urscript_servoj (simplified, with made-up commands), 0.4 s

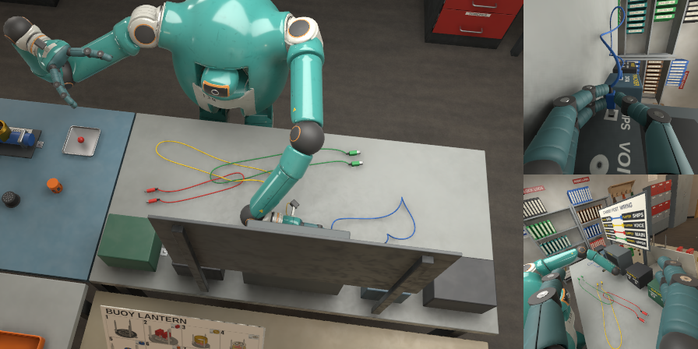R joints 35 60 49 119 -58 85 -84, 336 -296 442, 46 88 -14, 85 -48 -22, 126, tips 0 -75 146, 12 74 147, -12 74 147. L joints 99 30 -126 70 67 -108 -35, 538 369 46, 8 98 -18, 8 17 98, 5, tips 0 12 145, 12 -10 146, -12 -11 147. Torso joints 471. Base. Camera 1055 241 1469, -44 -6 -90, -12 99 -1
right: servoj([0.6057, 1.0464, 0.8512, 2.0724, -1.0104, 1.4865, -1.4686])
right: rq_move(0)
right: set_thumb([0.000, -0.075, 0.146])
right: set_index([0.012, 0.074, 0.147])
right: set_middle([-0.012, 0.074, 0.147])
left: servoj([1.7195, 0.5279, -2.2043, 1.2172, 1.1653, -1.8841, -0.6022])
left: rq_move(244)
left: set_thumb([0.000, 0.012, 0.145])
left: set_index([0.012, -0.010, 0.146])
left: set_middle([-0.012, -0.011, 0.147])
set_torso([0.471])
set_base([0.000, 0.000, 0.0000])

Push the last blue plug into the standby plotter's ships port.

right: servoj([0.6062, 1.0464, 0.8492, 2.0715, -1.0113, 1.4861, -1.4696])
left: servoj([1.7123, 0.5121, -2.2060, 1.1703, 1.1548, -1.8707, -0.6311])
left: rq_move(255)
left: set_thumb([0.000, -0.009, 0.134])
left: set_index([0.012, 0.006, 0.139])
left: set_middle([-0.012, 0.007, 0.139])
